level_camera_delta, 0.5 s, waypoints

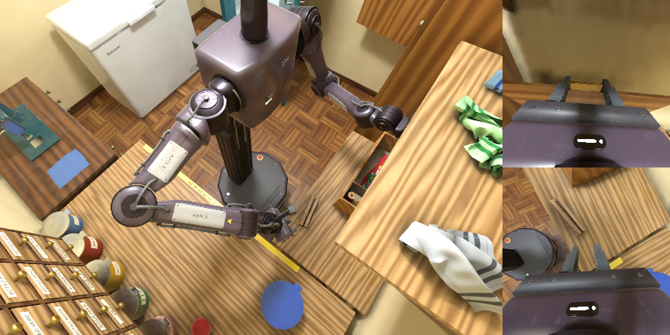R 114 898 165, 54 83 9, 43 -18 -89, 29. L 579 668 332, 79 15 -60, -60 -1 -80, 60. Base. Camera 1879, -3 91 41, 100 4 0

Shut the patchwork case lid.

R500500500 L465516527505502505497 B500500500
